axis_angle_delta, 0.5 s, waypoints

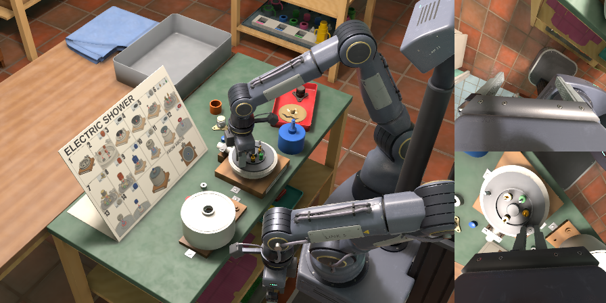R 423 42 87, 0 0 -100, -74 67 0, 16. L 130 370 113, 0 0 -100, 42 -91 0, 110. Base. Camera -177 1031 1277, 39 -59 -71, -84 -55 0

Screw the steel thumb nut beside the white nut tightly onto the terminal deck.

right position: 0.0 0.0 0.1; rotation: -0.17 0.22 0.96 0.3; gripper: 2.8
left position: 0.0 0.0 0.0
base: 0.0 0.0 0.0
